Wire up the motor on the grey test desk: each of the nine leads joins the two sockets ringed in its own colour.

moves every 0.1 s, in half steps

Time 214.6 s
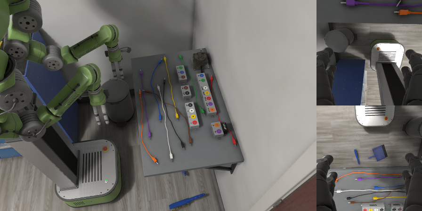C556 R418758422500600500487500599126t518426647i518574647m482574647r482426647e358719379 L426777505500600500513500401126t518574647i518426647m482426647r482574647e354730482

R499500499 L499498499
R499500499500472500500e501502501 L500498500
R497500500500428500500e503508503 L504496501501500499500
R499498501500400500500e503510503 L510490501501500496500e503502500
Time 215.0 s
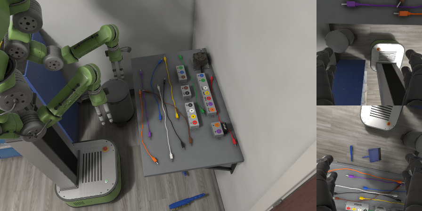C556 R418758422500600500454500589126t518426647i518574647m482574647r482426647e359720379 L427776505501600501513501401126t518574647i518426647m482426647r482574647e354731482

R499498499500392500500e501502501 L514486500501500496500e509494503
R499498499500390500500e500498500 L517484499501500496500
R499500499500392500500e500500500 L517484499501500496500
R508502494496420496500 L517484499501500496500
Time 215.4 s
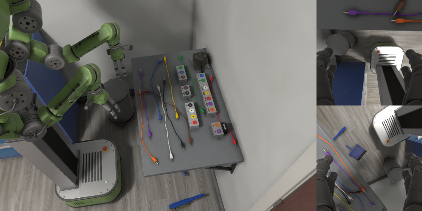C556 R418758422500600500404500530126t518426647i518574647m482574647r482426647e359720379 L431773505504600501513501401126t518574647i518426647m482426647r482574647e356730483

R523502481491462492500 L517482499503500494500
R543502466484492485500 L517484499503500494500
R561502453477500478500 L517484499501500496500
R569498447474502475500 L517482499501500496500
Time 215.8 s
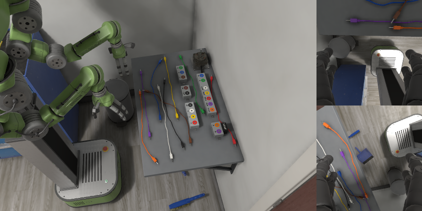C556 R429759413512598486403515519126t518426647i518574647m482574647r482426647e360721381 L435770505507600503513502401126t518574647i518426647m482426647r482574647e359729484

R570494445472502474500 L517482499501500496500
R569488444469500474500 L516484498503500494500
R566482441469500474500 L516484498501500493500
R562476443469502474500 L513482498
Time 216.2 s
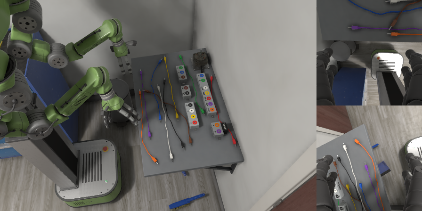C556 R445756401529589466408536514126t518426647i518574647m482574647r482426647e364722383 L439766505511599504513502401126t518574647i518426647m482426647r482574647e360728484

R561472444468502476500 L513482498501500496500
R558466447470502477500 L516482498503500494500
R555462447470502477500 L516482498503500494500
R554458449467500477500 L516480498501500496500
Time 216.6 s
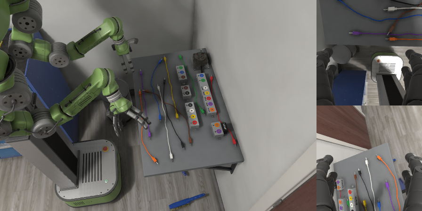C556 R458748389542574447415552505126t518426647i518574647m482574647r482426647e367724385 L442763505515599505513503401126t518574647i518426647m482426647r482574647e363727484

R551454452467500477500 L514482497500500494500
R548450455468502478500 L513482498500500494500
R545446458468502478500 L513482498501502496500
R544442462468500478500 L514480497501502496500
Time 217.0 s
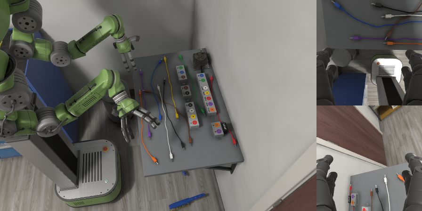C556 R469736379551552431424564491126t518426647i518574647m482574647r482426647e371726387 L446759505518598506513503401126t518574647i518426647m482426647r482574647e365726485

R544440465468500478500 L514480497503500494500
R540440469467498480500 L513482498
R539436473467498480500 L513482498500500494500
R538434478467498480500 L514480497500500494500
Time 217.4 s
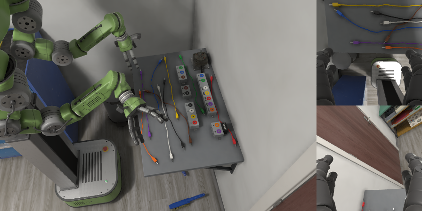C556 R479722372557526422434570474126t518426647i518574647m482574647r482426647e375727389 L450755504522597506513504401126t518574647i518426647m482426647r482574647e367725485

R535432483465498481500 L513480498501500496500
R534434488467496483500e510502504 L511480497503500494500e513504501
R534432490467496483500 L513480495501500493500
R534430496467496483500 L513480495500500494500
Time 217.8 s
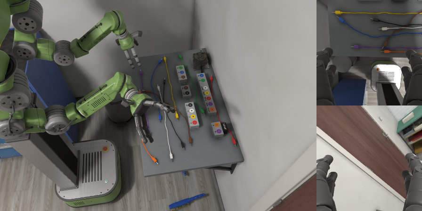C556 R487707369561498420443569455126t518426647i518574647m482574647r482426647e379727390 L453751504526596507513504401126t518574647i518426647m482426647r482574647e369725485

R533430503467494483500 L513480495501500496500
R534436507466492484500 L513480495501500496500
R534436513464492486500 L511480497500500494500
R535438519466490487500 L511480497500500494500
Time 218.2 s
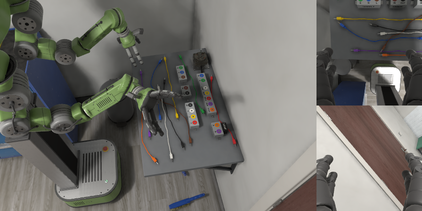C556 R495692372563472428453561436126t518426647i518574647m482574647r482426647e385728391 L456747503529595508513504401126t518574647i518426647m482426647r482574647e371724485

R535440522466488487500 L511480497500500494500
R538446527466488490500 L510480495501500496500
R541450530466488493500 L511478494503500494500
R542454534466486493500 L511478494501500493500
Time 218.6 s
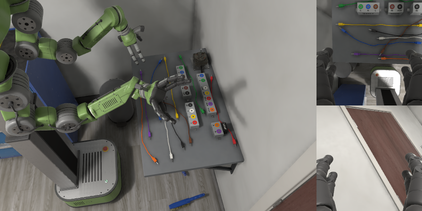C556 R505680379566451443463545418126t518426647i518574647m482574647r482426647e390728392 L459742502533594509514505401126t518574647i518426647m482426647r482574647e373723485

R544460538466482495500 L510480495
R548468540467482500500 L510480495501502496500
R551474542468482502500 L510480495500500494500
R555484541468480505500 L510478495500500494500
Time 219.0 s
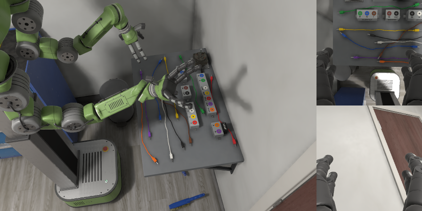C556 R516673389572439466475523406126t518426647i518574647m482574647r482426647e397727392 L462738501536593509514504401126t518574647i518426647m482426647r482574647e375721485

R558492541469478507500 L510478495500500494500
R560502532478474509500 L508478494501500496500
R563508524489470512500 L508478494501500496500
R558512514503466511500 L508478494500500494500
